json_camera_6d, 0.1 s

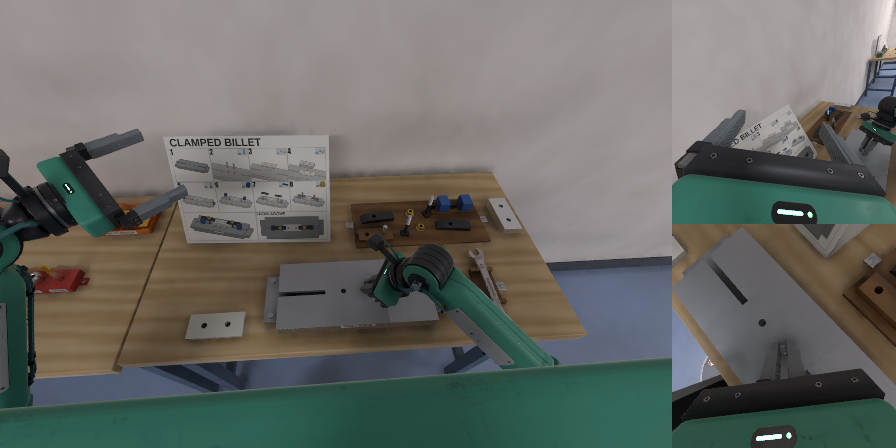R 77 152 690, -44 34 83, 48 -70 54, 11. L -280 -92 440, 69 -53 50, 66 74 -12, 110. Base. Head -4 52. Camera 1544, 0 -61 -79
{"right": {"position": [0.077, 0.152, 0.690], "rotation": [-0.760, -0.633, -0.146, 0.475, -0.696, 0.539], "gripper": 0.011}, "left": {"position": [-0.280, -0.092, 0.440], "rotation": [0.311, -0.409, -0.858, 0.657, 0.745, -0.117], "gripper": 0.110}, "base": [0.000, 0.000, 0.000], "head": [-0.069, 0.907]}

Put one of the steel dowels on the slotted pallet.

{"right": {"position": [0.076, 0.153, 0.690], "rotation": [-0.761, -0.633, -0.145, 0.475, -0.695, 0.540], "gripper": 0.023}, "left": {"position": [-0.280, -0.092, 0.440], "rotation": [0.312, -0.408, -0.858, 0.657, 0.745, -0.116], "gripper": 0.110}, "base": [0.000, 0.000, 0.000], "head": [-0.066, 0.907]}
